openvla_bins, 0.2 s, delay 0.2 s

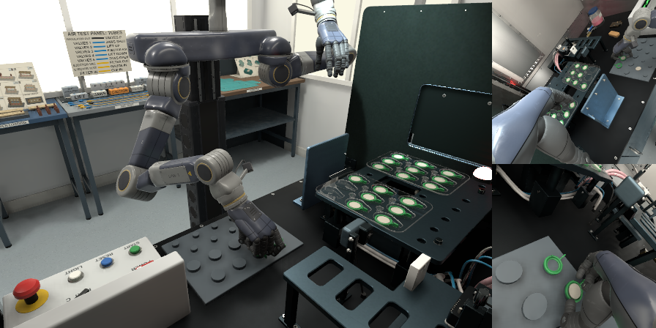R 32 212 720, 0 90 44, 85 23 -48, 22, tips 17 21 107, 17 73 107, 7 44 74, -10 40 66, -21 39 60. L 245 -295 931, 1 90 44, -16 -44 88, 96, tips 15 12 123, 21 -106 124, 4 -106 125, -13 -107 122, -28 -104 102. Base. Camera 1323, 0 -90 -44

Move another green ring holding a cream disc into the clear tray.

128 128 128 128 128 128 40 129 128 128 129 126 128 128 128 128 128 128 128 128 128 128 128 128 128 128 128 128 255 128 128 128 128 128 128 128 128 128 128 128 128 128 128 128 128 128 128
